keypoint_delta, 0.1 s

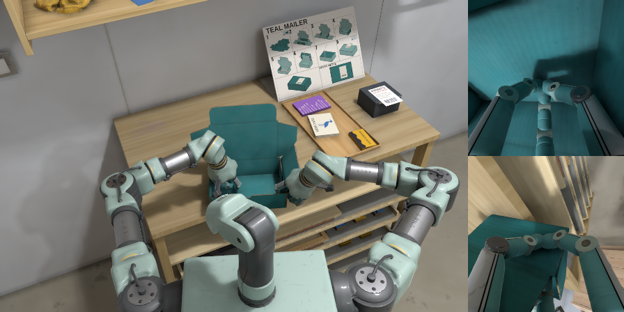R 111 1022 908, -35 86 37, -55 13 -82, 3, tips 0 -10 141, 6 -3 138, -11 6 142. L -63 1044 977, 22 95 23, -91 28 -30, 0, tips 0 1 144, 4 -7 146, -6 -6 147. Base. Camera 1061, -4 68 73, 100 5 0

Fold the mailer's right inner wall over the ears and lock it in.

R492504507526507501519512488t500517489i480495487m526486480 L500507500459512485540489509t500475481i468523468m534522466 B500500500
